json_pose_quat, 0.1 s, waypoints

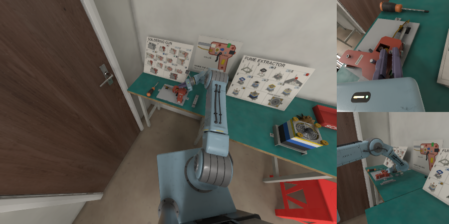R 700 -26 54, 2 94 -33, 100 -3 -1, 13. Head -9 55. Camera 11 174 688, 57 -9 -82, -15 -99 0
{"arm": {"position": [0.700, -0.026, 0.054], "rotation": [0.406, -0.586, -0.568, -0.412], "gripper": 0.013}, "head": [-0.149, 0.960]}

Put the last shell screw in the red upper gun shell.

{"arm": {"position": [0.699, -0.025, 0.053], "rotation": [0.403, -0.589, -0.568, -0.409]}, "head": [-0.162, 0.960]}
